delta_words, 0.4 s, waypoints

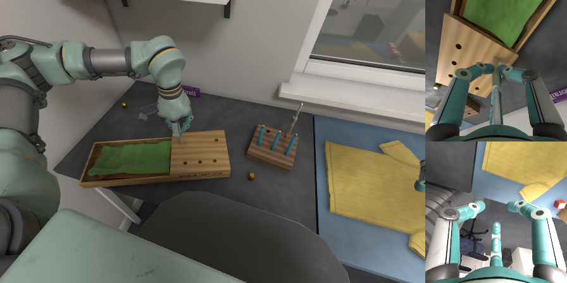R 397 308 128, 0 100 0, 87 0 -49, 44, tips 0 -30 147, 26 15 147, -26 15 147. L -107 450 396, 0 100 1, -90 -1 43, 7, tips 0 11 145, 12 -5 145, -9 -4 145. Base. Head 19 52. Camera 559, 0 79 62, 100 0 0

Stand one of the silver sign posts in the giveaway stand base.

R away 2 tipaway 0 open 1t500500500i500500500m500500500 L left 2 down 1 tipaway 0 open 3t500502500i502499500m498499500 B500500500
